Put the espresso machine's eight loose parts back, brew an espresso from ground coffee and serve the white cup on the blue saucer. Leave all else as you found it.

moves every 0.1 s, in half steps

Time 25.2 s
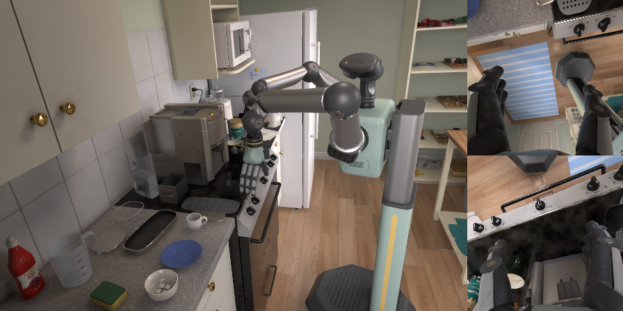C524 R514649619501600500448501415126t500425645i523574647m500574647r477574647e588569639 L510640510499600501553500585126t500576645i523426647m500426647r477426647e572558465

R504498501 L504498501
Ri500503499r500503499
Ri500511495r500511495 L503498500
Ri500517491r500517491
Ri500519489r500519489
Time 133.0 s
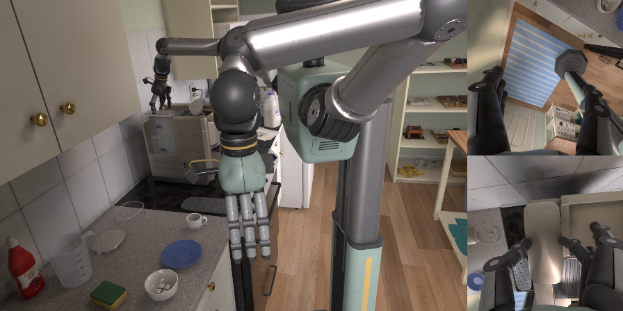C524 R399596629471595511533499594044t500468645i523578645m500530647r477578645e494529606 L498584368499600500493500600126t500576645i523426647m500426647r477426647e574503366

R504506501
R505510497
R507512495
R507512495
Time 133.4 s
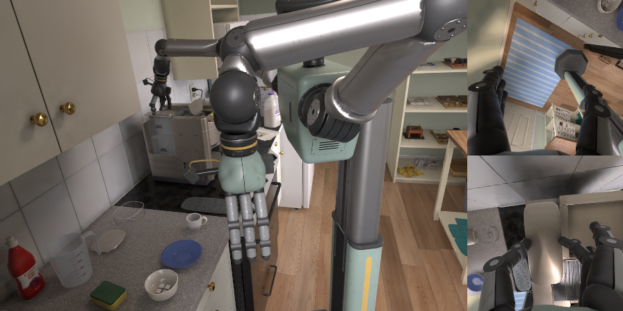C524 R398598630471595511534499594044t500468645i523578645m500530647r477578645e493530605 L498584368499600500493500600126t500576645i523426647m500426647r477426647e574503366

R507514495
R505514494
R505512494
R505512494
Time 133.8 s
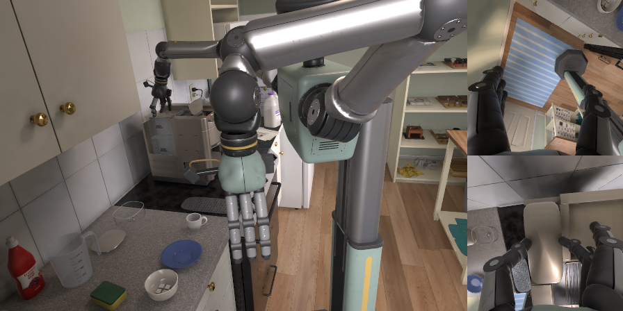C524 R398600630471595511534499594044t500468645i523578645m500530647r477578645e493531606 L498584368499600500493500600126t500576645i523426647m500426647r477426647e574503366

R505500494 L504502496
hold
L503502497
hold
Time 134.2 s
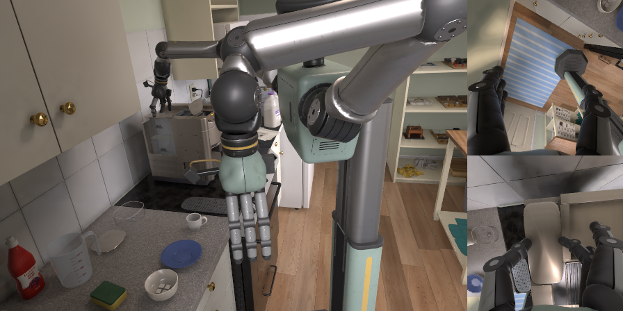C524 R398600630471595511534499594044t500468645i523578645m500530647r477578645e493531606 L498584368499600500493500600126t500576645i523426647m500426647r477426647e574503366

hold
hold
hold
Rt500512497i500506497m500481494r500507497
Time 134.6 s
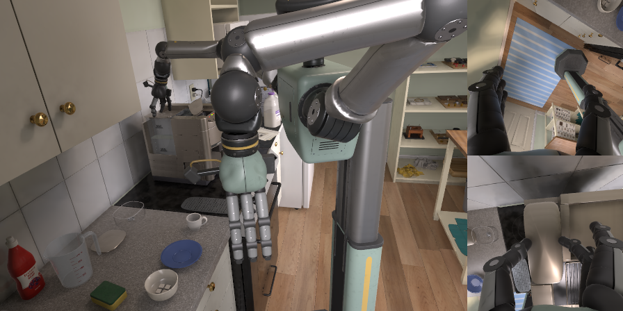C524 R398600630471595511534499594044t500468645i523578645m500530647r477578645e493531606 L499584368499600500493500600126t500576645i523426647m500426647r477426647e574503366

Rt500500499i500514492m500497498r500517491
Rt500492500i500519489m500508500r500519489
Rt500491500i500515490m500510500r500515490
Rt500490500i500511492m500510500r500509492
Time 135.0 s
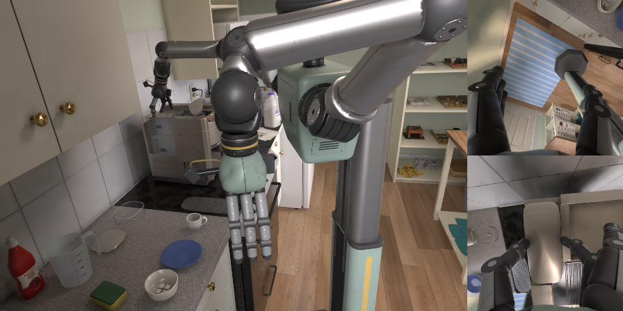C524 R398600630471595511534499594053t500464645i523595635m500535647r477597634e493531606 L498584368499600500493500600126t500576645i523426647m500426647r477426647e574503366

Rt500495500i500507494m500505500r500506495
Rt500498500m500501500
hold
hold
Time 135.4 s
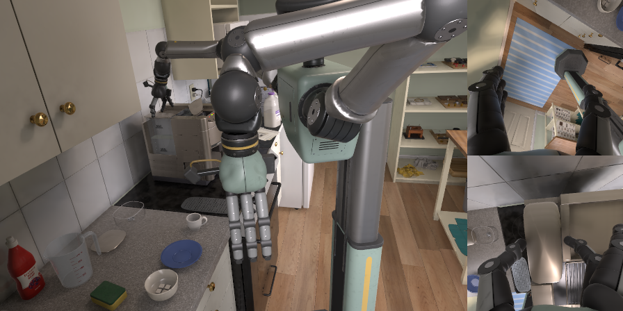C524 R398600630471595511534499594062t500459645i523602629m500539646r477602630e493531606 L499584368499600500493500600126t500576645i523426647m500426647r477426647e574503366

R508498494
R515480492
R523460489
R528450487
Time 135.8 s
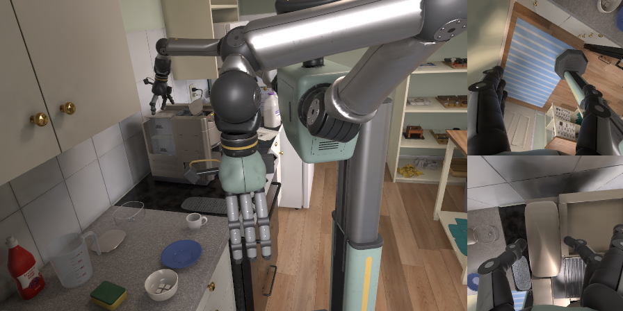C524 R400596630471595511534499594062t500459645i523602629m500539646r477602629e495529607 L498584368499600500493500600126t500576645i523426647m500426647r477426647e574503366

R528452487
R519472490499500499500
hold
R504504496
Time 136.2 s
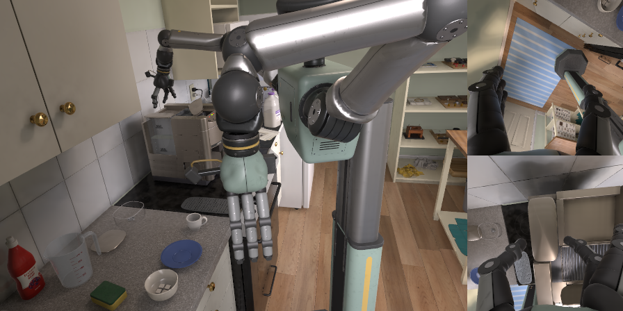C524 R403588629471595511534499594062t500459645i523602629m500539646r477602629e497526607 L499584368499600500493500600126t500576645i523426647m500426647r477426647e574503366

hold
Rm500501500
Rt500490501m500510501 L504502496
Rt500469498m500529499
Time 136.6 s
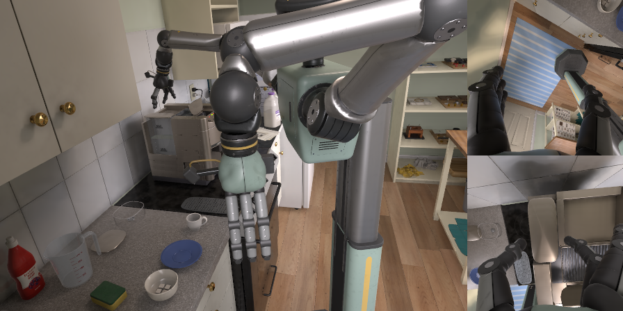C524 R403589629472595511534499594066t500457645i523602629m500541647r477602629e497526607 L498584368499600500493500600126t500576645i523426647m500426647r477426647e574503366

Rt500453490m500547491r500500499
Rt500449480m500545486r500501498
Rm500531485r500502497
Rt500479486m500519487r500505495
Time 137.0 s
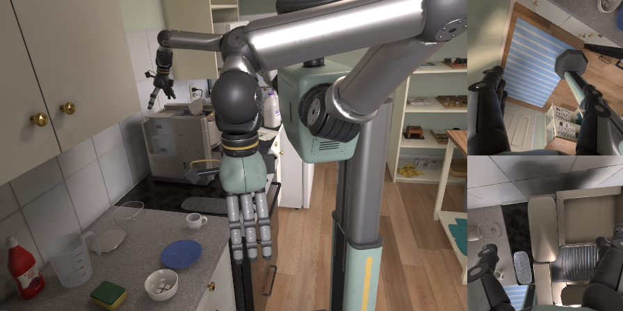C524 R403589629471595511534499594126t500407633i523602629m500592636r477600632e497526607 L498584368499600500493500600126t500576645i523426647m500426647r477426647e574503366

Rt500493494
Rt500493494m500506496r500505495
Rt500494494
Rt500496496
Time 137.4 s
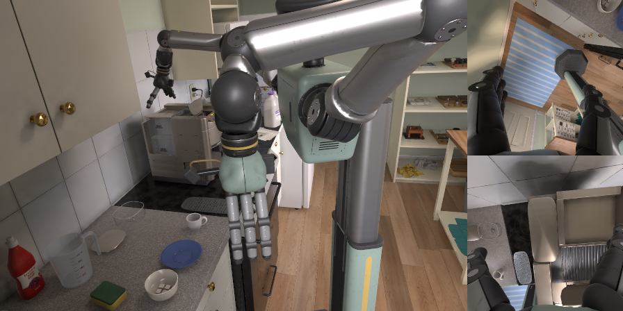C524 R403589629471595511534499594126t500400627i523602629m500600630r477602630e497526607 L498584368499600500493500600126t500576645i523426647m500426647r477426647e574503366

R502500489499504501500t500501501i500498501m500497502r500499500
R492498455493526505500t500505505i500494504m500492505r500495503
R481498419486548509500t500509508i500491505m500489507r500492504
R477498402482558514500t500511509i500489506m500489507r500491503
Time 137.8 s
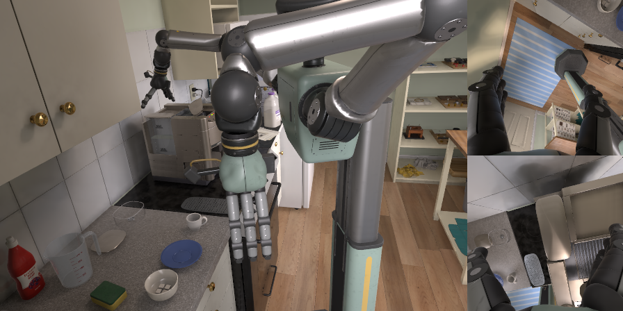C524 R400588620470595511551506586126t500402629i523596633m500595634r477595636e495526606 L499584368499600500493500600126t500576645i523426647m500426647r477426647e574503366

R480502399481560513500t500505505i500490506m500496503
R485508399480562514500t500505504i500497502m500497502r500497501e484506488
R491516401480562514500t500502502e491502492
R504528408480560514500t500505503i500497501m500495503r500496502e496514504
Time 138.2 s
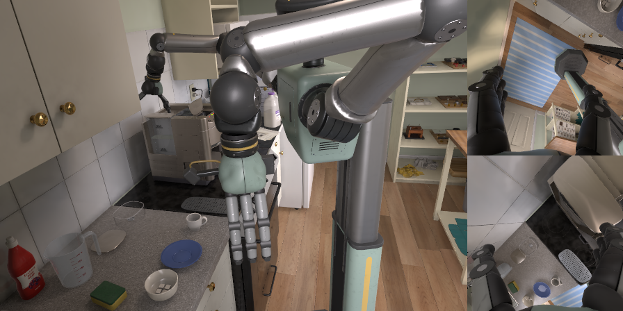C524 R396590599466593513582523553126t500409635i523589637m500589637r477588638e492526602 L498584368499600500493500600126t500576645i523426647m500426647r477426647e574503366

R519544418477560514500t500503502i500498501m500498501r500498501e501532520
R536560441475560516500e515542537
R549570463477558514500r500501500
R554580478474560514500
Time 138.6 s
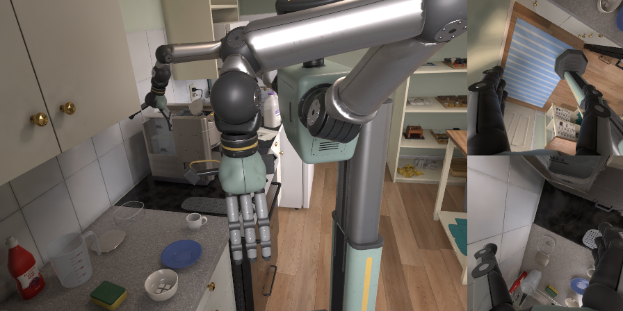C524 R403602586462591515593537507126t500411637i523587638m500587638r477587639e494532607 L498584368499600500493500600126t500576645i523426647m500426647r477426647e574503366

R549580484475558516500
R532586475475558516500
R512586462474558514500
R491582452474558514500
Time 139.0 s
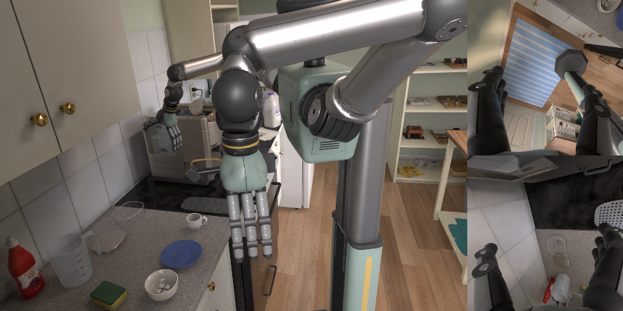C524 R409621582458589515580545460126t500411637i523587638m500587638r477587639e495542612 L499584368499600500493500600126t500576645i523426647m500426647r477426647e574503366

R477576445474558514500
R467572441473558516500
R462568440471556517500
R458564439471556517500
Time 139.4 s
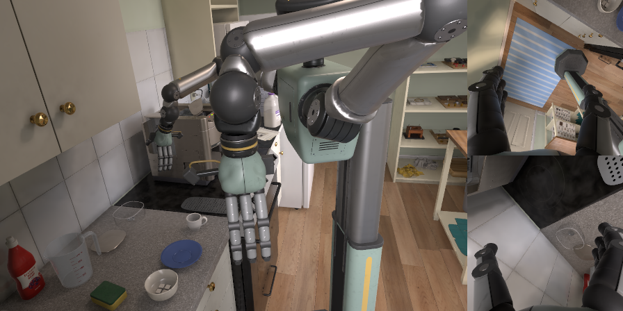C524 R402637569455588516549540423126t500411637i523587638m500587638r477587639e484550603 L498584368499600500493500600126t500576645i523426647m500426647r477426647e574503366

R452558439471556517500
R451554438471554517500
R448554435470554516500
R446552437469554518500
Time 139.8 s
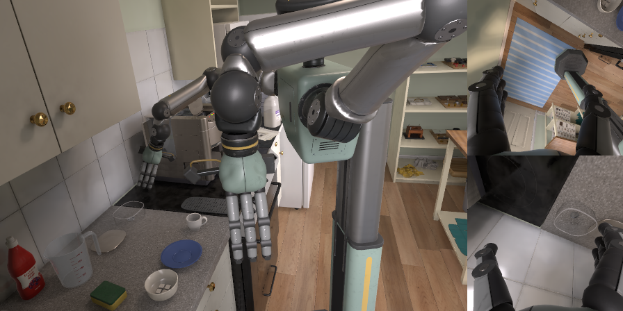C524 R390649556452586517507524403126t500411637i523587638m500587638r477587639e474560590 L498584368499600500493500600126t500576645i523426647m500426647r477426647e574503366

R446550437470554519500e472548444
R448544441471550517500e478550443
R451538446473546516500e484550446
R462532456477538514500
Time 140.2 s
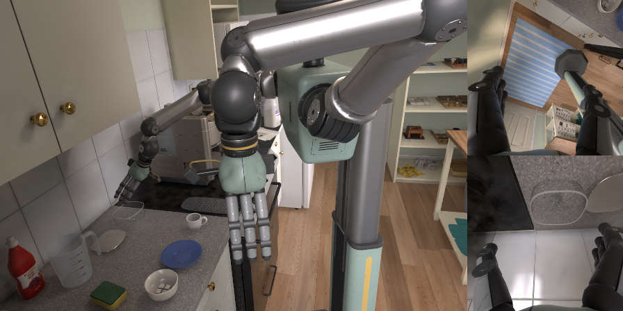C524 R378660544449584518467501405126t500411637i523587638m500587638r477587639e467571574 L498584368499600500493500600126t500576645i523426647m500426647r477426647e574503366

R471522466482528511500
R485514481492516506500
R497504492497504503500
hold
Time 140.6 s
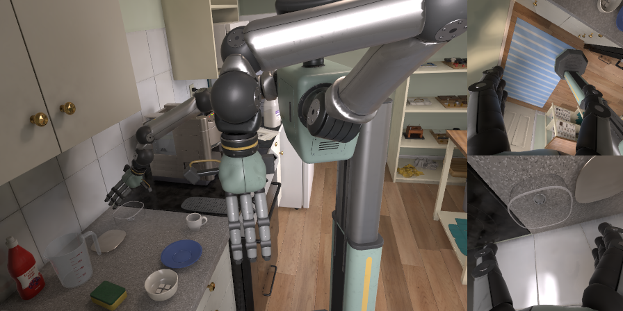C524 R374663539447583519455491411126t500411637i523587638m500587638r477587639e466575567 L498584368499600500493500600126t500576645i523426647m500426647r477426647e574503366

hold
hold
hold
R500524497
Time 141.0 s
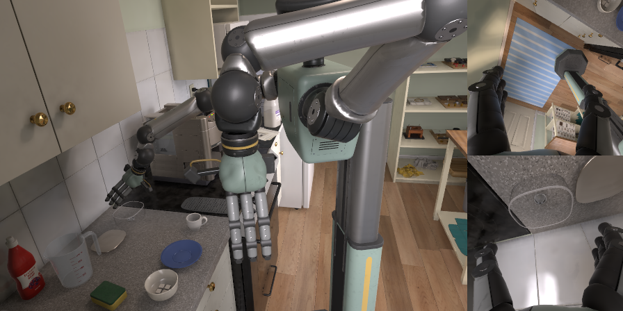C524 R374663539447583519455491411126t500411637i523587638m500587638r477587639e466575568 L498584368499600500493500600126t500576645i523426647m500426647r477426647e574503366

R497548497
R494554500
R493544502501500501500
R494538500
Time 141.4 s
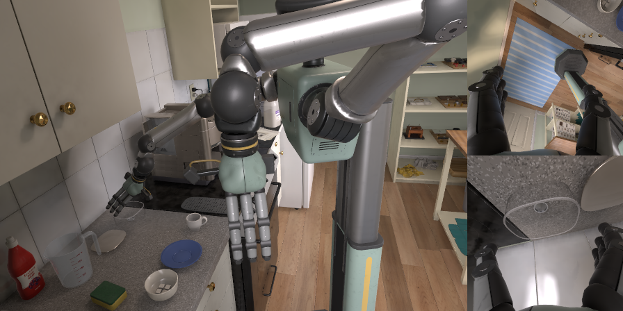C524 R372673540447583519455492411126t500411637i523587638m500587638r477587639e466581563 L498584368499600500493500600126t500576645i523426647m500426647r477426647e574503366

R497534500
R496526499
R497524500
R497520500
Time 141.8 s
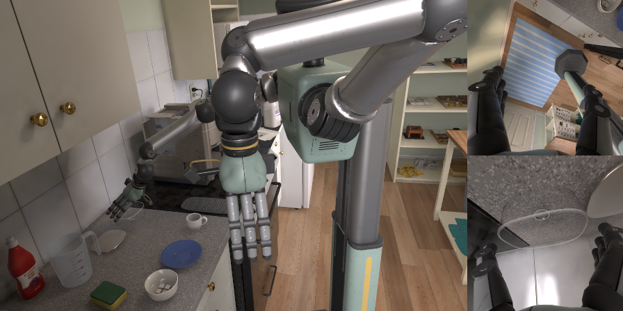C524 R371680540447582519455492411126t500411637i523587638m500587638r477587639e467585559 L498584368499600500493500600126t500576645i523426647m500426647r477426647e574503366

R499518499
R501512499
hold
hold
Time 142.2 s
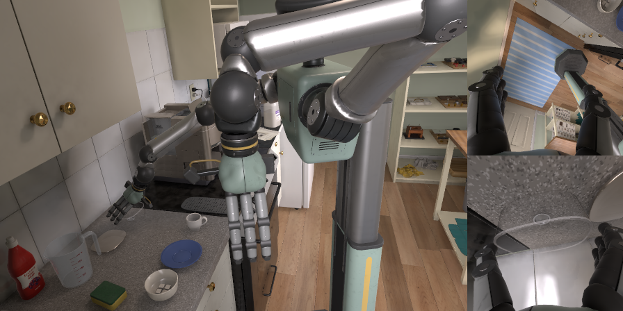C524 R370682540447582519456492411126t500411637i523587638m500587638r477587639e467587558 L498584368499600500493500600126t500576645i523426647m500426647r477426647e574503366

hold
hold
R503498500
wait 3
Rt500503502i500498502m500497502r500496503
